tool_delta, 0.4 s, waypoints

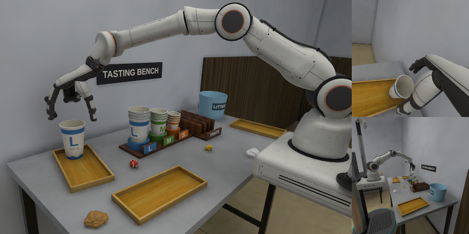R -356 299 842, 1 100 0, -100 1 1, 127, tips 22 -8 177, 34 140 178, 9 141 178, -14 57 94, -30 55 85. Base. Camera 1271, 2 31 95, 100 -7 0

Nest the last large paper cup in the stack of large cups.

R501501527500500500463t500520500i500480500m500480500r500500500l500500500 B500500500
